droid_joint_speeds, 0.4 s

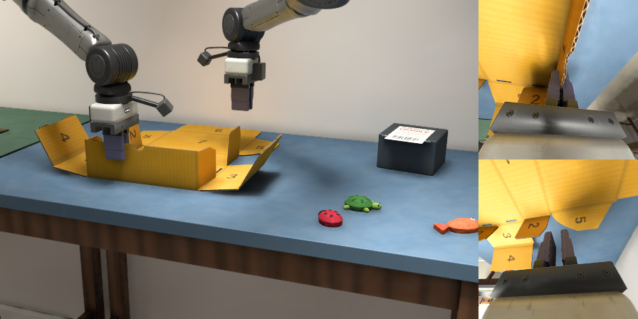R joints 63 16 -91 64 72 -74 -40, 575 -89 114, -5 0 -100, 100 1 -5, 13. L joints 66 22 -124 109 50 -62 16, 309 75 59, 0 0 -100, -100 -2 0, 2. Torso joints 508. Base. Camera -712 -551 413, 90 33 -30, 34 -94 0

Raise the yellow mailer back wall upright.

[-0.15, -0.07, -0.04, -0.17, -0.16, 0.22, -0.04, 0.86, 0.00, 0.00, 0.00, 0.00, 0.00, 0.00, 0.00, 1.00, 0.000, 0.000, 0.000, 0.000]
